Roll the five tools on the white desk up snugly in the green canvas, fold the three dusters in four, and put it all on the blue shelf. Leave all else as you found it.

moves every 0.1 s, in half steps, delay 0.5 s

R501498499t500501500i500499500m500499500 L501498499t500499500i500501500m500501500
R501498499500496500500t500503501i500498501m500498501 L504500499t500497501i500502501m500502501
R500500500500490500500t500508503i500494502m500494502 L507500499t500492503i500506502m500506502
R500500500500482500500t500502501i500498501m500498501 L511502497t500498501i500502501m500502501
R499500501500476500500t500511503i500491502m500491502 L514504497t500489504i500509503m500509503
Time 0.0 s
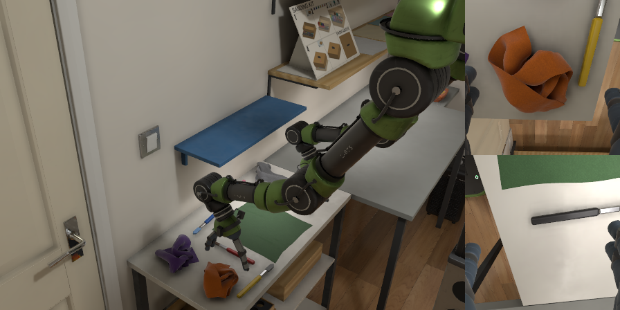C529 R575744614500600500423500564126t500425646i512574647m488574647e622656571 L499744523500600500577500436126t500575645i512426647m488426647e549655485

R497500503500470500500t500499498i500499499m500499499 L516506496t500500498i500501499m500501499
R496502504500466500500t500500498i500499498m500499498 L518508496t500500498i500501499m500501499
R496502504500464500500t500498497i500501498m500501498 L518508496t500503497i500499498m500499498
R496502504500464500500t500501499i500498499m500498499 L518508496t500499499i500501499m500501499
R497500503500464500500t500504500i500496500m500496500 L518508496t500497499i500503499m500503499
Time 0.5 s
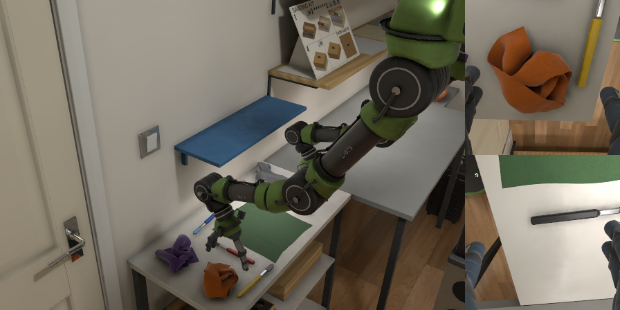C529 R575744614500600500420500560123t500430647i512570648m488570648e622655571 L499744523500600500577500436124t500570647i512430648m488430648e549656484

R497500503501466501500t500504500i500496500m500496500 L518508496t500496499i500504499m500504499
R497502503501466501500t500504500i500496500m500496500 L518506496t500496500i500504500m500504500
R497502503500466500500t500504500i500496500m500496500 L518506496t500495500i500504500m500504500
R494502503500464500500t500504500i500496500m500496500 L518506496t500494500i500505500m500505500
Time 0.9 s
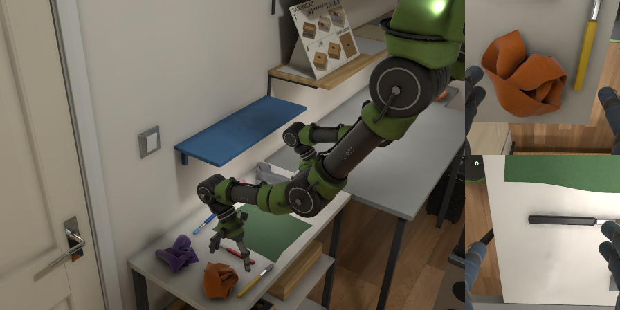C529 R575744615500600500411500545118t500432646i512567647m488567647e620655571 L502745522500600500577500436120t500569646i512432647m488432647e551657484

R494502503500464500500t500504500i500496500m500496500 L518508496
R497502503500464500500t500504500i500496500m500496500 L518508496t500495500i500504500m500504500
R497502503500466500500t500504500i500496500m500496500 L518508496500498500500t500495500i500505500m500505500
R497502503501466499500t500504500i500496500m500496500 L517508497t500495500i500505500m500505500
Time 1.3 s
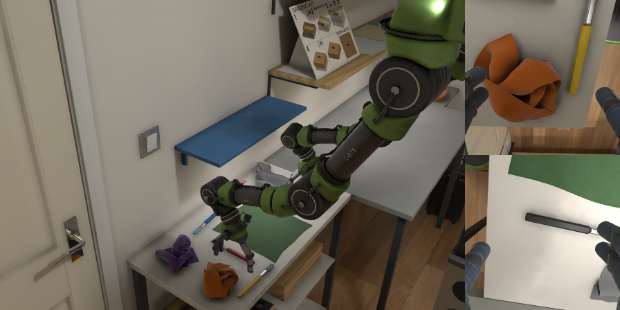C529 R574745615500600500404500527108t500436646i512562647m488562647e619655570 L504747522500600500577500436111t500564645i512437647m488437647e553658483

R496500504503466500500t500504500i500496500m500496500 L517506497t500495500i500505500m500505500
R496500504501464501500t500504500i500496500m500496500 L517506497t500495500i500505500m500505500
R496500504500464500500t500505500i500495500m500495500 L518508496t500495500i500505500m500505500
R497502503500464500500 L518508496t500495500i500505500m500505500
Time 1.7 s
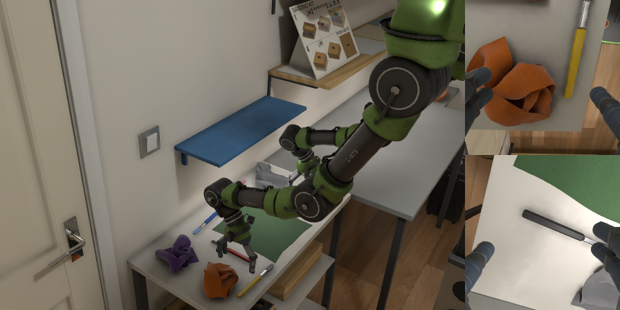C529 R573745616500600499400500508099t500441646i512558647m488558647e619655569 L507748522500600500577500436100t500558645i512442647m488442647e555659482

R497502503500464500500t500505500i500495500m500495500 L518508496t500495500i500505500m500505500
R497502503500466500500i500496500m500496500 L518508496t500495500i500505500m500505500
R496502504500466500500t500505500i500495500m500495500 L518508496t500495500i500505500m500505500
R496502504500466500500t500504500i500495500m500495500 L518508496t500495500i500505500m500505500
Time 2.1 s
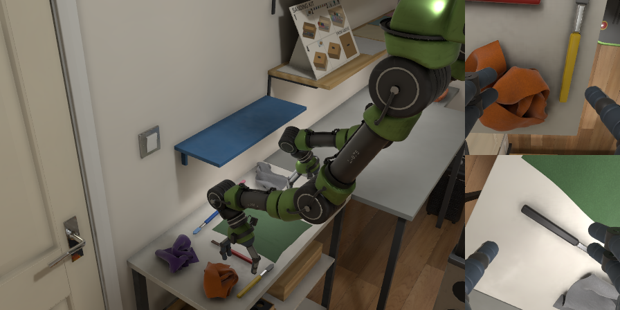C529 R572746617500600500401500490090t500446646i512553647m488553647e619655568 L509749522500600500577500436088t500552645i512447647m488447647e557660481

R497502503501464501500t500505500i500495500m500495500 L518506496t500495500i500505500m500505500
R497502503501464501500t500504500i500495500m500495500 L518506496t500495500i500505500m500505500
R497502503501464501500t500505500i500495500m500495500 L518508496t500495500i500505500m500505500
R496502504500466500500t500504500i500495500m500495500 L518508496t500495500i500505500m500505500
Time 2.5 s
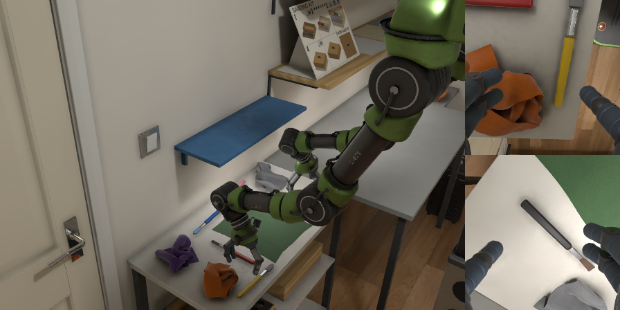C529 R571746617500600500404500471080t500451646i512548647m488548647e619656567 L512751521500600500577500436077t500546645i512453647m488453647e558660480

R496502504500466500500t500505500i500494500m500494500 L517508497t500495500i500505500m500505500
R496500504500464500500t500505500 L517508497t500495500i500505500m500505500
R496500504500464500500t500505500i500494500m500494500 L517508497t500495500i500505500m500505500
R497502503500464500500t500505500i500495500m500495500 L520508497t500495500i500505500m500505500
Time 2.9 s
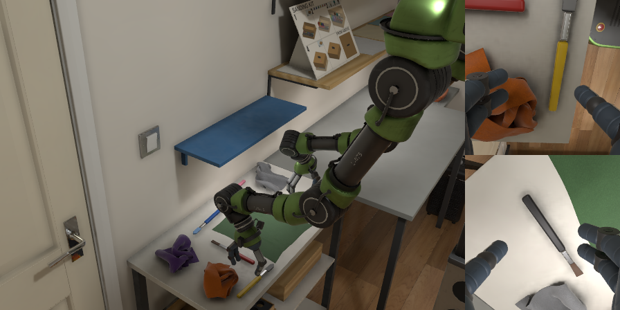C529 R570747618500600500412500453070t500456646i512543647m488543647e621657565 L515752521500600500577500436066t500541645i512458647m488458647e560661479

R497502503501466501500t500505500i500495500m500495500 L520508497t500495500i500505500m500505500
R497502503501468501500t500505500i500495500m500495500 L518506496t500496500i500505500m500505500
R497500503501474501500t500506500i500495500m500495500 L514504497t500499500i500502500m500502500
R499500501500482500500t500504499i500497499m500497499 Lt500492498i500506499m500506499
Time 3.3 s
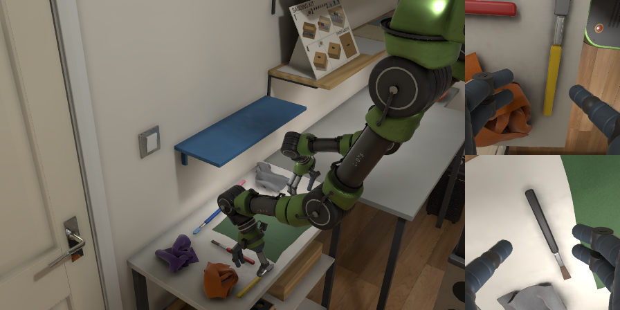C529 R569747619500600500422500437059t500461646i512537647m488537647e622658563 L517754521500600500577500436055t500535645i512464647m488464647e562662478

Rt500513497i500490498m500490498 L506500497t500499500i500501500m500501500
Rt500506498i500495499m500495499 L503500497t500492498i500506499m500506499
Rt500512497i500490498m500490498 Lt500503501i500500501m500500501
Rt500495502i500503501m500503501 L501500499501498501500
